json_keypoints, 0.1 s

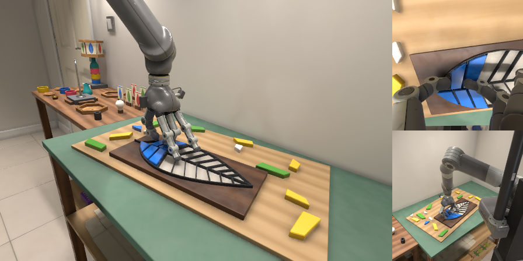R 448 309 46, 2 -3 -100, 50 -87 3, 26, tips 0 -27 159, 30 124 157, 0 23 161, -30 108 171. Base. Camera 356 -275 339, 31 87 -39, 95 -31 6
{"arm": {"points": [445.9, 311.8, 166.3, 436.4, 328.8, 45.7, 459.3, 288.7, 47.1], "thumb": [0.0, -26.7, 158.5], "index": [30.3, 124.1, 157.4], "middle": [0.0, 22.9, 160.9], "ring": [-30.3, 107.5, 170.6]}, "base": [0.0, 0.0, 0.000]}

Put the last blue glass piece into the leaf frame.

{"arm": {"points": [446.0, 311.8, 166.4, 436.6, 328.7, 45.8, 459.4, 289.0, 47.1], "thumb": [0.0, -25.5, 157.6], "index": [30.3, 123.6, 156.9], "middle": [0.0, 23.4, 159.9], "ring": [-30.3, 119.5, 161.6]}}
